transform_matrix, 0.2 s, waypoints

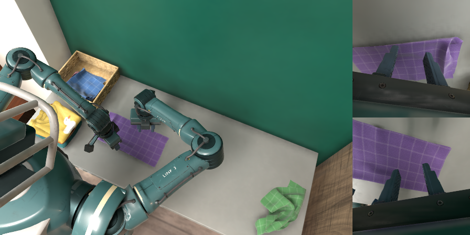R 435 -128 870, -3 2 -100, 42 -91 -3, 40. L 332 -32 856, 8 -5 -100, 40 92 -1, 46. Base. Camera -15 -396 1911, 46 15 -88, 39 -92 5
right matrix: 0.907 0.420 -0.028 0.435 0.421 -0.907 0.021 -0.128 -0.017 -0.031 -0.999 0.870; gripper: 0.040
left matrix: -0.915 0.396 0.077 0.332 0.394 0.918 -0.046 -0.032 -0.088 -0.012 -0.996 0.856; gripper: 0.046
base: 0.000 0.000 0.000

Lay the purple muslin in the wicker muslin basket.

right matrix: 0.954 0.298 -0.034 0.446 0.298 -0.954 0.016 -0.111 -0.028 -0.025 -0.999 0.867
left matrix: -0.958 0.277 0.072 0.334 0.275 0.961 -0.036 -0.043 -0.079 -0.014 -0.997 0.851; gripper: 0.047
